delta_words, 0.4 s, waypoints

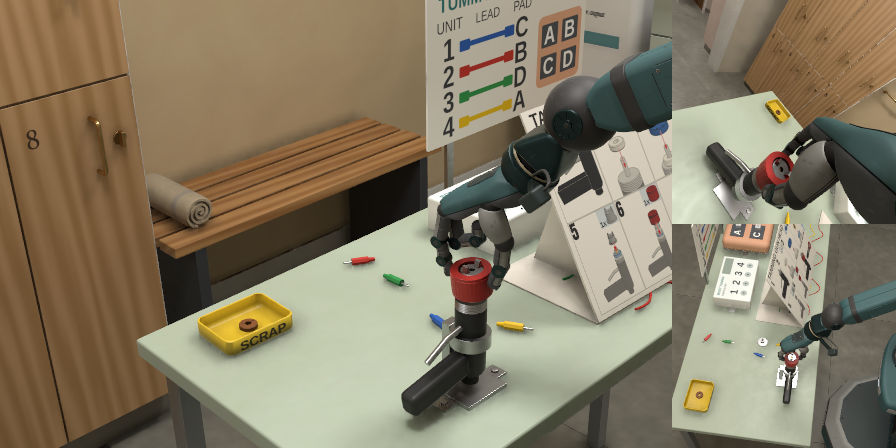R 129 540 960, 0 100 0, -81 0 58, 27, tips 15 17 124, 15 74 125, 7 44 63. Camera 704, -2 44 90, 100 5 0

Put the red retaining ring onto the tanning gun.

R right 1 down 6 tipaway 0 close 14t501511498i501488498m500500500
